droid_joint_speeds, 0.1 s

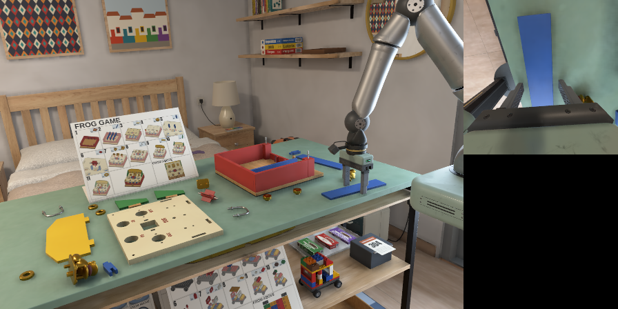R joints -27 29 14 135 -21 18 -26, 310 228 13, -1 0 -100, 100 -7 -1, 72. Torso joints 503. Base. Camera -511 1092 502, 86 -42 -29, -46 -88 -7

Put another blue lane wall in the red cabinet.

[0.01, -0.01, 0.01, 0.00, 0.01, 0.01, -0.01, 0.66, 0.000, 0.000, 0.000, 0.00]
